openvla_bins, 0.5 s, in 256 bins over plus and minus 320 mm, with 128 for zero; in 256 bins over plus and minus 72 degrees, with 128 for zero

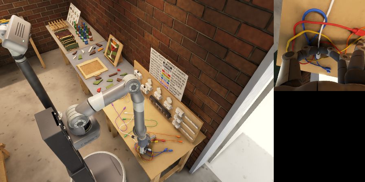R 78 485 1494, 20 70 68, 42 -69 59, 0, tips 0 -15 158, 30 121 160, 0 7 160, -30 125 157. Base. Camera 2280, 0 -67 -74

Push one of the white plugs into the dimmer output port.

128 121 120 124 135 122 0 128 134 124 128 125 130 128 119 122 128 125 130 128 128 128
